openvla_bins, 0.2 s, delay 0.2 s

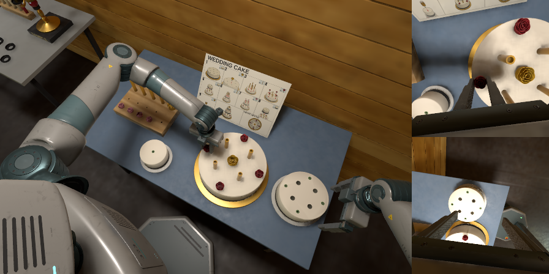R 403 230 786, -9 38 92, -48 79 -37, 128. L 6 50 1067, 3 45 89, 88 42 -24, 34. Base. Camera 1116, -3 -44 -90

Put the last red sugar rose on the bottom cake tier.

128 128 128 128 128 128 255 128 128 129 128 128 128 60 128 128 128
